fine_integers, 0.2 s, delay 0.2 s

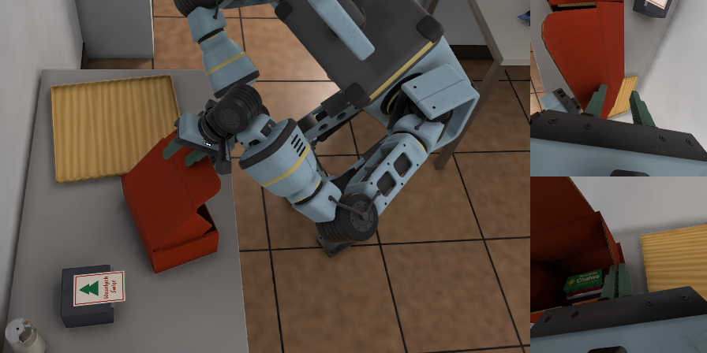R 620 6 115, 93 -12 -34, -13 -99 -2, 3. L 648 93 244, 42 -33 -85, 78 -35 52, 41. Base. Camera 958 743 1221, -37 -44 -82, -85 51 11
61972,553,11464,25172,-1873,17752,287,64844,9255,24364,22099,13786,2526,4132,0,0,0

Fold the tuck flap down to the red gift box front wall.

62065,519,11631,25170,-1986,17728,460,64656,9802,21351,20612,15951,479,4440,-4,13,-1
